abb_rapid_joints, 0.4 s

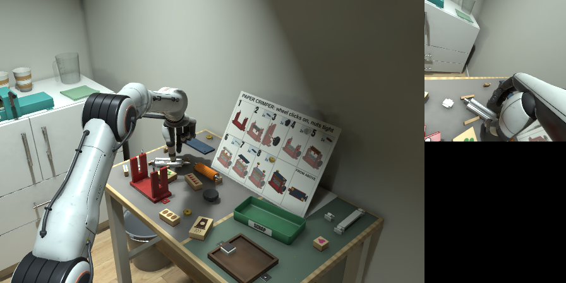R joints -20 48 65 3 36 -28, 809 316 60, 0 0 -100, 87 50 0, 44, tips 21 34 177, 34 99 178, 9 99 178, -14 57 94, -30 56 85. Torso joints 445. Base. Camera -246 -558 831, 73 49 -47, 55 -83 0
MoveAbsJ [-19.7,47.7,65.2,2.9,35.7,-27.6], vmax, fine, tool0;
g_MoveTo 44.3;
Set_thumb [21.4,33.6,176.5];
Set_index [33.6,99.3,177.6];
Set_middle [9.4,99.0,177.8];
Set_ring [-14.3,56.6,93.6];
Set_little [-30.4,55.6,84.9];
Set_torso [445.2];
Set_base [0.0,0.0,0.0];

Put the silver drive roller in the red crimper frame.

MoveAbsJ [-19.7,49.8,66.0,4.9,32.3,-27.8], vmax, fine, tool0;
Set_ring [-14.4,56.4,93.1];
Set_little [-29.7,55.9,84.1];
Set_base [0.0,-0.2,0.0];
